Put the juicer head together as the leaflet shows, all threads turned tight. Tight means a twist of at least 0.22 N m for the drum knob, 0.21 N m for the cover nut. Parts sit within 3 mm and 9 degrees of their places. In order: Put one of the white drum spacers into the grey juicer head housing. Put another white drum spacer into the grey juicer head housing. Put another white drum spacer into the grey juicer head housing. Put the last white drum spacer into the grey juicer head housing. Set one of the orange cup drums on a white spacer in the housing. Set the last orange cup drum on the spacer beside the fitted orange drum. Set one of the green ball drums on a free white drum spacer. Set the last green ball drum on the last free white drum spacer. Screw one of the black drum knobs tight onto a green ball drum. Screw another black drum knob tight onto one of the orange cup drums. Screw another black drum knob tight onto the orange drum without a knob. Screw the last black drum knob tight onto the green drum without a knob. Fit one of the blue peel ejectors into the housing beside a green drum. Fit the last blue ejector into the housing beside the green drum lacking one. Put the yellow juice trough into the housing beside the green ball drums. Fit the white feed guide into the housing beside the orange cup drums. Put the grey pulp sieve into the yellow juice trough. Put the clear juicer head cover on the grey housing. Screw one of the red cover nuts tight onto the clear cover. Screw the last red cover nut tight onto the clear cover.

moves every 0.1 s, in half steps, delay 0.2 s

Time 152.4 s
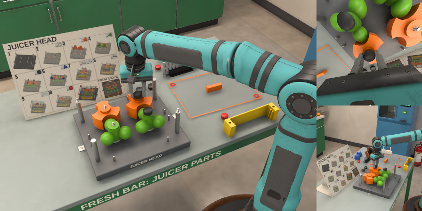C543 R482693472500600500400500497033

R506498498500630500500
R504498498501632502500
R504498499501632502500
R504498498502632501500
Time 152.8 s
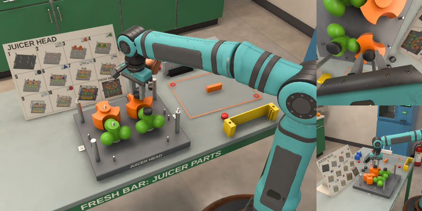C543 R482693472500600500429500570033

R505498498500632500500
R504498499500618500500
R504498498500576500500
R504498500500536500500
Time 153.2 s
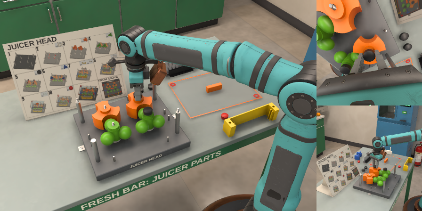C543 R482693471500600500502500600033

hold
hold
hold
R504498499502456499516
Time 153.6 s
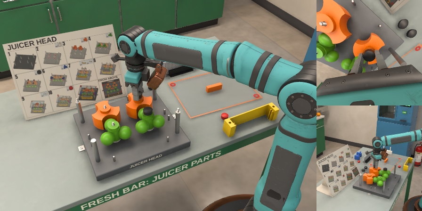C543 R482693471500600500526500597033

R504498499502410499500
R504496499500378500500
R502496500500372500500
R502498498500372500500
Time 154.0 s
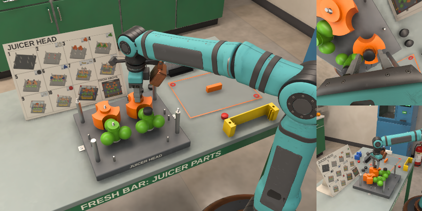C543 R482693471500600501492499600049

R503498499501372498500
R503498499501372498500
R501498499500372500500
R502498499500372500500
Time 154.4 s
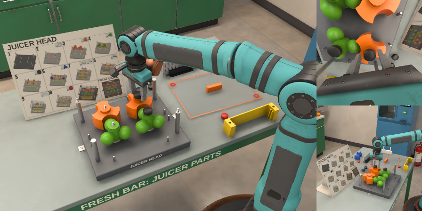C543 R482693471501600500422500563049

R502498499500372500500
R502496500500370500500
R502498498500370500500
R502498499500372500500
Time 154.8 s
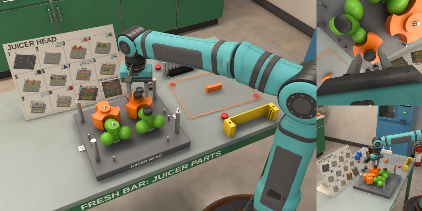C543 R482693472501600500401501487049

R503498499500372500500
R503496500500372500500
R503496500500372500500
R502498499500372500500
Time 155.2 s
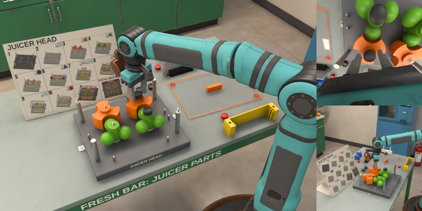C543 R482693471501600501442501419049

R502498499500372500500
R502498498498372500500
R502496498498372498500
R502498499499370498500
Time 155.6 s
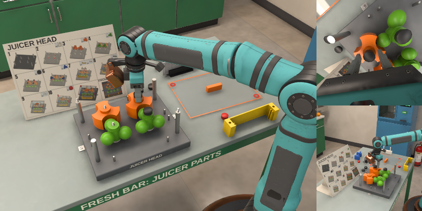C543 R482693472500600501519501402049

R503498499500370500500
R503498500500372500500
R502496499500372500500
R502498499500372500500
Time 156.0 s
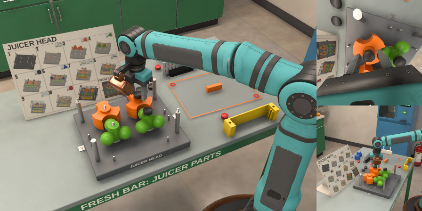C543 R482693471500600500585500447049

R502498499499372498478
R502498500500428500500
R502496498500516500500
R504498499500590500500
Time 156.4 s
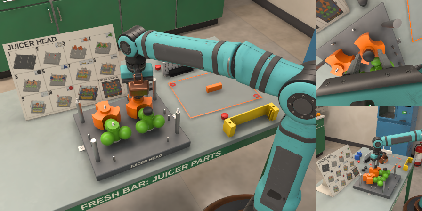C543 R482693471500600501597500523039

R504498499500622500500
R504498498500630500494
R504498499500632500500
R504498499501630502500
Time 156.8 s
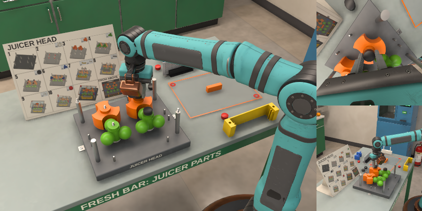C543 R482693471500600500597500475032

R504498500501630502500
R504498499501630501500
R506498499502632501500
R504498500502632501500
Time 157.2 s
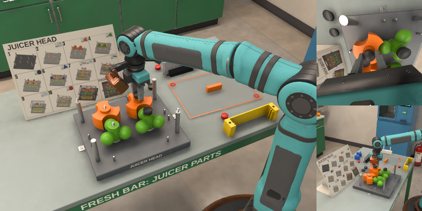C543 R482693471501600500548500412032

R506498499502632500500
R506498500502632502500
R506498499502630502500
R506498499502630499500
